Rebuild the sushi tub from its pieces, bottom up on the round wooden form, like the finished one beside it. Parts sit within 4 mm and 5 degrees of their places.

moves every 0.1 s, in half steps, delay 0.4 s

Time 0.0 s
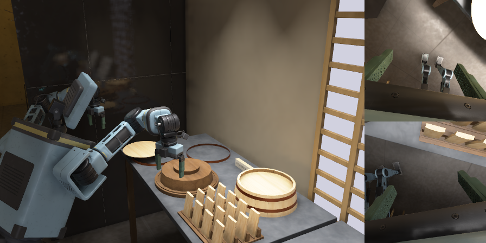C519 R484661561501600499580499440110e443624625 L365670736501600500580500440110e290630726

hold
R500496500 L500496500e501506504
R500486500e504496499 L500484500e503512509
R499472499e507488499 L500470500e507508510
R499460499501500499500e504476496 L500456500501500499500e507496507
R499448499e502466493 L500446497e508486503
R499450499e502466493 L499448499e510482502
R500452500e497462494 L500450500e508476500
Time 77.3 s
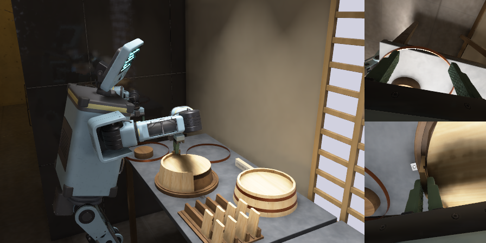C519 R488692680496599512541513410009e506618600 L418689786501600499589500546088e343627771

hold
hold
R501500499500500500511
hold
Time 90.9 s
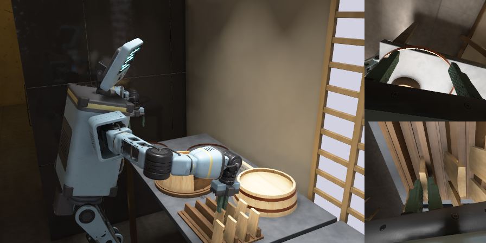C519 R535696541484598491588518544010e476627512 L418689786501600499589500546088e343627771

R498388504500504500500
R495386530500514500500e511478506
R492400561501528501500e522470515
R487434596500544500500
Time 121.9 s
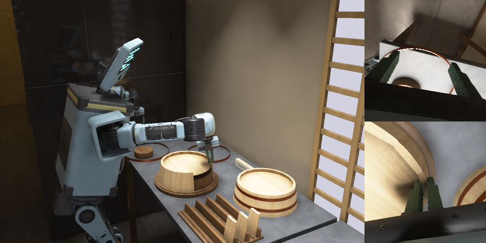C519 R535693651517599500599483504009e509620578 L418689786501600499589500546088e343627771

R500500500
R500496500
R496472498
R493450493500504500500
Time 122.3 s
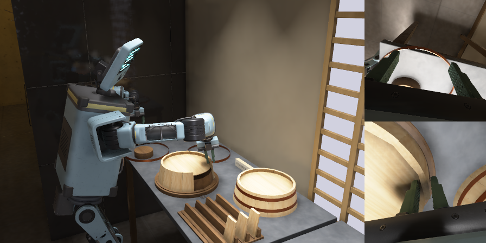C519 R535693651517599500598483504020e509620578 L418690786501600499589500546088e343627771

R497448459500524500500e495466463
R500460419500548500500e492470436
R508480387500566500500e488486415
R511496373500576500503e482498409
R513508366500580500500e477506406
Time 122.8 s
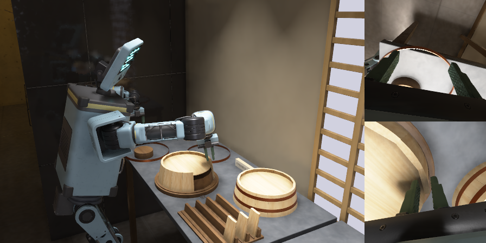C519 R534688650517599500599483503020e509618577 L418689786501600499589500546088e343627771

R513506369500580500500e471506409
R513510369499580501500e468512414
R513506369500578500500e462512417
R513506369500578500500
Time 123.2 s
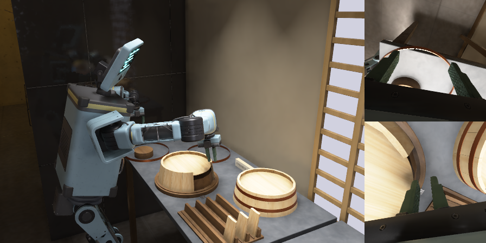C519 R535683629515599493590483459021e506614560 L418690786501600499589500546088e343627771

R511506370499580499503
R511508370497580500500
R511506370499578501500
R510506372500578500500
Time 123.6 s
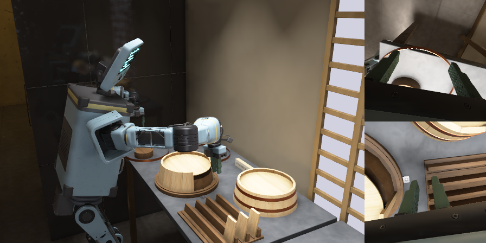C519 R538684600509599486552483416023e499616540 L418690786501600499589500546088e343627771

R511506373500580500500
R511506373499580501500
R513506374497578500503
R513508377497576500500
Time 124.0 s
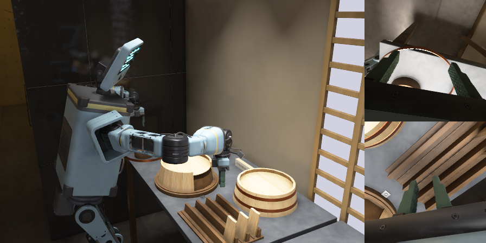C519 R540686572499598483495483402026e489620525 L418690786501600499589500546088e343627771

R510506386500570500500
R508504412500556500500
R506502439497538500500e497494497
R505502470497518500500
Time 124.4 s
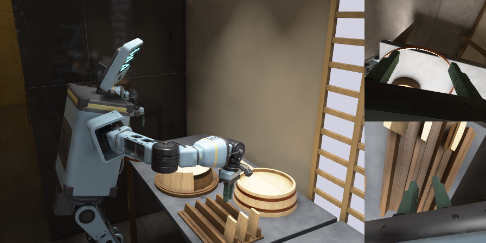C519 R543687544489598486441482421029e481624517 L418689786501600499589500546088e343627771

hold
R500502500500500500500
hold
R500502500
